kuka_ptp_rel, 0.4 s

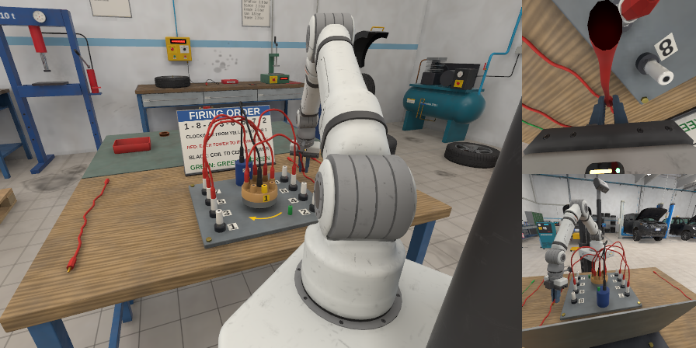R joints 55 53 83 -4 31 -165, 446 -557 53, 10 -21 -97, 92 40 1, 13. Torso joints 527. Base. Camera -31 344 475, 56 -72 -40, -79 -61 0

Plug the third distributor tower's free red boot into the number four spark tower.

PTP_REL {A1 2.76, A2 -2.60, A3 0.11, A4 9.08, A5 11.06, A6 1.09}
GRIP(0.0)
